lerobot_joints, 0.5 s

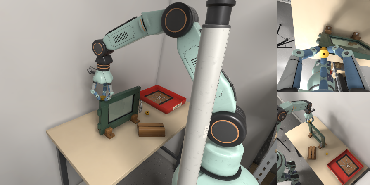R joints -30 26 89 -5 58 124, 454 268 1009, 0 0 -100, -2 -100 0, 24, tips 0 -20 146, 16 10 146, -18 10 146. Torso joints 274. Base. Camera -270 519 1450, 75 -47 -46, -48 -87 11
{"j1.pos": -30.5, "j2.pos": 26.5, "j3.pos": 88.6, "j4.pos": -4.6, "j5.pos": 58.4, "j6.pos": 123.9, "grip.pos": 17, "thumb_x.pos": 0.0, "thumb_y.pos": -19.6, "thumb_z.pos": 145.8, "index_x.pos": 16.5, "index_y.pos": 9.6, "index_z.pos": 146.4, "middle_x.pos": -18.0, "middle_y.pos": 10.0, "middle_z.pos": 145.9, "t1.pos": 274.2, "forward.pos": 0.0, "left.pos": 0.0, "turn_left.pos": 0.0}

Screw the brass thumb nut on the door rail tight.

{"j1.pos": -30.4, "j2.pos": 26.4, "j3.pos": 88.7, "j4.pos": -4.4, "j5.pos": 58.3, "j6.pos": 142.2, "grip.pos": 24, "thumb_x.pos": 0.0, "thumb_y.pos": -25.7, "thumb_z.pos": 146.0, "index_x.pos": 21.5, "index_y.pos": 12.8, "index_z.pos": 147.0, "middle_x.pos": -22.8, "middle_y.pos": 12.6, "middle_z.pos": 146.3, "t1.pos": 274.2, "forward.pos": 0.0, "left.pos": 0.1, "turn_left.pos": 0.0}
